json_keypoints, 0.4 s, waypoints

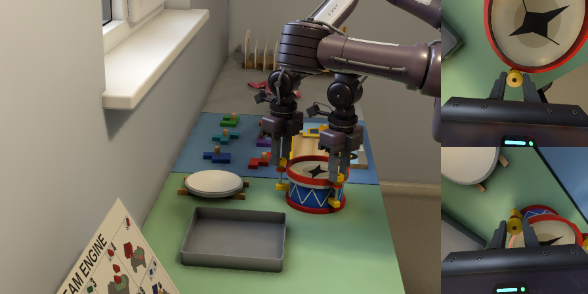R 499 -44 112, 0 0 -100, -41 -91 0, 27. L 340 -3 112, 0 0 -100, -45 -89 0, 28. Base. Camera 56 1448 745, 35 -86 -36, -92 -38 1
{"right": {"points": [498.6, -44.1, 231.6, 508.3, -22.7, 111.6, 488.9, -65.8, 111.6]}, "left": {"points": [340.0, -3.1, 232.0, 328.7, -24.9, 112.1, 350.6, 18.3, 111.9]}, "base": [0.0, 0.0, 0.000]}

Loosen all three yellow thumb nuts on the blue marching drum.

{"right": {"points": [497.8, -43.4, 230.9, 509.7, -16.6, 110.8, 485.4, -70.6, 110.9]}, "left": {"points": [341.4, -2.9, 231.2, 327.6, -29.7, 111.3, 354.2, 23.4, 111.1]}}
